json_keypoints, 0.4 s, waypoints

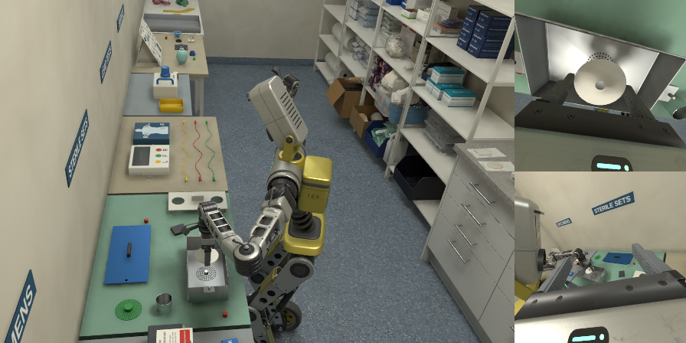R 223 -271 526, 58 81 -9, 79 -59 -16, 110. L 299 289 109, 0 0 -100, 31 -95 0, 89. Base. Camera -12 1587 1348, 10 -84 -54, -98 -16 8
{"right": {"points": [153.3, -368.0, 536.6, 171.8, -232.8, 536.2, 274.7, -309.5, 515.5]}, "left": {"points": [298.8, 289.6, 229.4, 316.0, 237.4, 109.5, 282.4, 341.6, 109.3]}, "base": [0.0, 0.0, 0.000]}

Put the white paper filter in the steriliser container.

{"right": {"points": [153.4, -367.9, 537.1, 171.9, -232.7, 536.7, 274.8, -309.4, 516.0]}, "left": {"points": [299.3, 289.3, 169.4, 315.7, 238.6, 49.3, 282.8, 340.4, 49.5]}, "base": [0.3, -0.1, 0.000]}
